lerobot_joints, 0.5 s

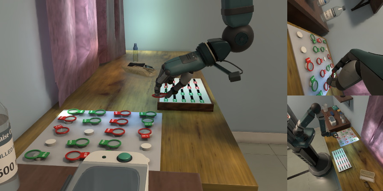R joints -32 49 139 -67 -30, 441 231 119, 51 -4 -86, 53 80 27, 8, tips 15 31 124, 15 63 125, 7 45 63. Torso joints 714. Base. Camera 85 833 354, 54 -77 -33, -82 -58 0
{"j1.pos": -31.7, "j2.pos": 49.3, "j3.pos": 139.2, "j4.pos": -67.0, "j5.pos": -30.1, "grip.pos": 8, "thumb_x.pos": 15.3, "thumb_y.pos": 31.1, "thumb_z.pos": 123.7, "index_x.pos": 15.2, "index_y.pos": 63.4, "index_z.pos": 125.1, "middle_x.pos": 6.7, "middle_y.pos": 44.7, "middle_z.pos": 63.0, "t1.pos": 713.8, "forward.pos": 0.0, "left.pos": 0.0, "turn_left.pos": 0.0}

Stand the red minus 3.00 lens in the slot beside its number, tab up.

{"j1.pos": -10.0, "j2.pos": 47.5, "j3.pos": 136.9, "j4.pos": -59.7, "j5.pos": -2.8, "grip.pos": 0, "thumb_x.pos": 15.9, "thumb_y.pos": 40.0, "thumb_z.pos": 121.2, "index_x.pos": 16.9, "index_y.pos": 54.9, "index_z.pos": 122.3, "middle_x.pos": 6.7, "middle_y.pos": 44.7, "middle_z.pos": 62.8, "t1.pos": 713.8, "forward.pos": 0.0, "left.pos": 0.0, "turn_left.pos": 0.0}
